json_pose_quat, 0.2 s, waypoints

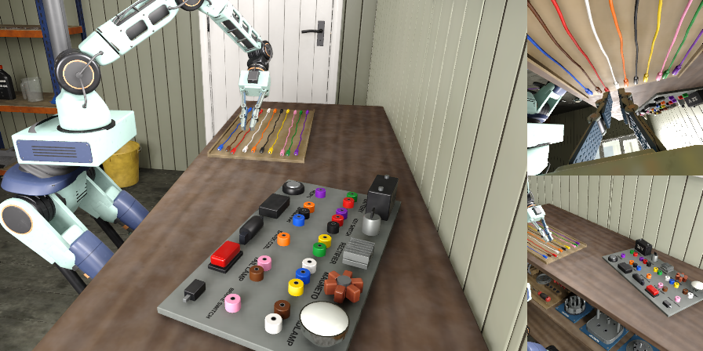R 452 196 76, -6 -73 -68, 100 -7 -1, 16. Base. Camera 614 -1035 446, -8 91 -40, 100 9 0
{"arm": {"position": [0.452, 0.196, 0.076], "rotation": [0.270, 0.669, 0.626, -0.296], "gripper": 0.016}, "base": [0.000, 0.000, 0.000]}

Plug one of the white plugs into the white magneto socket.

{"arm": {"rotation": [0.269, 0.669, 0.627, -0.295]}}
